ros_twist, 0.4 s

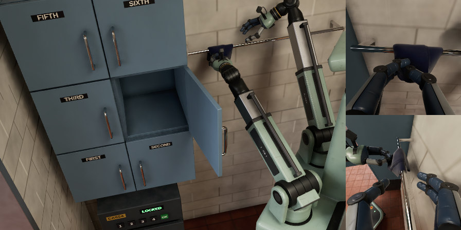R 524 -365 1506, 67 45 -59, 62 -77 12, 59, tips 0 -39 145, 12 37 146, -12 37 146. L 610 -227 1432, 70 -70 -17, -71 -71 0, 0, tips 0 1 145, 12 6 143, -12 -10 148. Camera -144 1094 2299, 49 -61 -62, -82 -57 -9

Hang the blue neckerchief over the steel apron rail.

right_twist: {linear: {x: 0.124, y: 0.102, z: -0.027}, angular: {x: -0.06, y: 0.03, z: 0.07}}
right_gripper: {position: 0.047}
right_thumb: {thumb_x: 0.000, thumb_y: 0.011, thumb_z: 0.000}
right_index: {index_x: 0.000, index_y: -0.008, index_z: 0.000}
right_middle: {middle_x: 0.000, middle_y: -0.008, middle_z: 0.000}
left_twist: {linear: {x: 0.005, y: -0.004, z: -0.023}, angular: {x: 0.00, y: 0.00, z: 0.00}}
left_gripper: {position: 0.000}
left_thumb: {thumb_x: 0.000, thumb_y: 0.000, thumb_z: 0.000}
left_index: {index_x: 0.000, index_y: 0.000, index_z: 0.000}
left_middle: {middle_x: 0.000, middle_y: 0.000, middle_z: 0.000}
